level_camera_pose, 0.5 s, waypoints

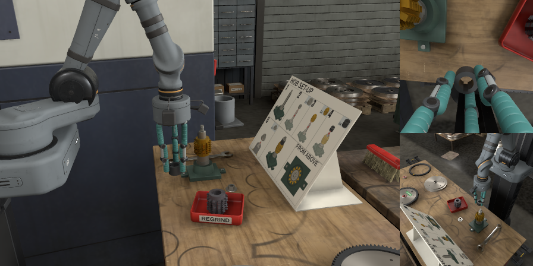R -82 452 925, 0 100 1, 84 0 -54, 36. Base. Camera 538, -1 36 93, 100 2 0
R480613481500600501584500446036 B500500500

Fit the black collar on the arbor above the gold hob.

R487588491500600500584500446025
